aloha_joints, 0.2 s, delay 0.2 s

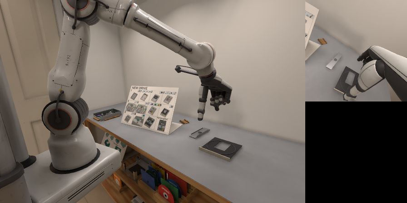R joints 50 11 109 32 42 -75, 513 -373 187, 4 5 -100, 97 -26 3, 93, tips 21 -11 177, 21 144 178, 9 62 106, -14 57 94, -30 55 85. Torso joints 485. Base. Camera -203 -539 419, 81 54 -23, 54 -84 -7
[0.881, 0.199, 1.896, 0.556, 0.739, -1.314, 0.68, 0.021, -0.011, 0.177, 0.021, 0.144, 0.178, 0.009, 0.062, 0.106, -0.014, 0.057, 0.094, -0.030, 0.055, 0.085, 0.485, 0.000, 0.000, 0.000]

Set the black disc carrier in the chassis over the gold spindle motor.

[0.933, 0.420, 1.856, 0.819, 0.630, -1.611, 0.68, 0.022, -0.011, 0.176, 0.021, 0.144, 0.178, 0.009, 0.062, 0.105, -0.014, 0.057, 0.093, -0.030, 0.055, 0.085, 0.485, 0.000, 0.000, 0.000]
